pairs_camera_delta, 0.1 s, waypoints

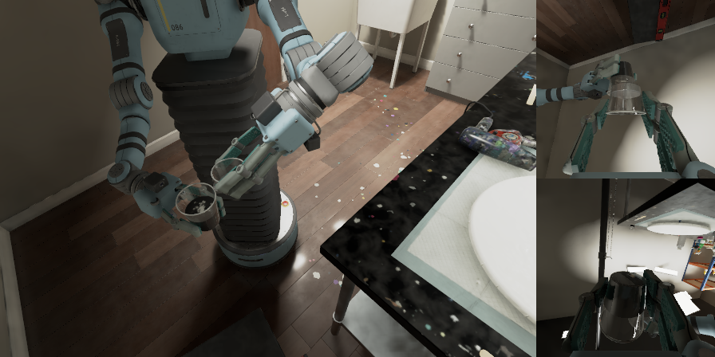R -120 71 503, 85 32 -42, 52 -59 62, 54. L -63 -10 436, -71 63 32, 30 68 -67, 51. Camera 637, -11 -67 -74

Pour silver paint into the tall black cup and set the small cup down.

R: position x=+0 y=-1 z=+0 rotation rx=-0.1 ry=-0.2 rz=+0.2 grip=-2 | L: position x=+41 y=-15 z=+12 rotation rx=-0.6 ry=-6.3 rz=-6.5 grip=-2
